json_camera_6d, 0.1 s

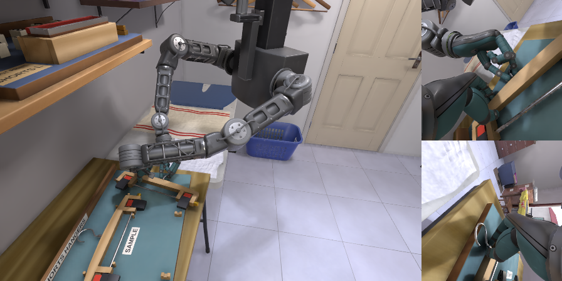R -189 147 949, -40 92 -5, 91 39 -16, 0, tips 14 35 124, 16 57 126, 6 44 66, -10 42 60. L -275 146 941, -33 73 60, -29 53 -80, 20, tips 15 -30 124, 22 -65 125, 4 -65 125, -13 -60 121. Base. Camera 1500, 4 -83 -56
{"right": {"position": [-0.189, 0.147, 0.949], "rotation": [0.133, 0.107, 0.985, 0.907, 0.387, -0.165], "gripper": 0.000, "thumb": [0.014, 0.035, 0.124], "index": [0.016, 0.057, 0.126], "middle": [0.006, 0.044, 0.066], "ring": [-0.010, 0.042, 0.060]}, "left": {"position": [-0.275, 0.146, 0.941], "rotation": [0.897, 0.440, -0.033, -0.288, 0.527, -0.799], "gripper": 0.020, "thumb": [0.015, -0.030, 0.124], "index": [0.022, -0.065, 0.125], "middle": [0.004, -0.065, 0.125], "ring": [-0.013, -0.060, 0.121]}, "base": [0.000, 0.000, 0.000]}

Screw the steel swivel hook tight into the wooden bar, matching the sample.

{"right": {"position": [-0.188, 0.148, 0.948], "rotation": [0.133, 0.107, 0.985, 0.907, 0.387, -0.164], "gripper": 0.000, "thumb": [0.014, 0.041, 0.123], "index": [0.016, 0.052, 0.124], "middle": [0.006, 0.044, 0.066], "ring": [-0.010, 0.042, 0.060]}, "left": {"position": [-0.275, 0.147, 0.942], "rotation": [0.899, 0.436, -0.035, -0.286, 0.526, -0.801], "gripper": 0.005, "thumb": [0.018, -0.059, 0.112], "index": [0.021, -0.048, 0.119], "middle": [0.005, -0.054, 0.121], "ring": [-0.013, -0.060, 0.122]}, "base": [0.000, 0.000, 0.000]}
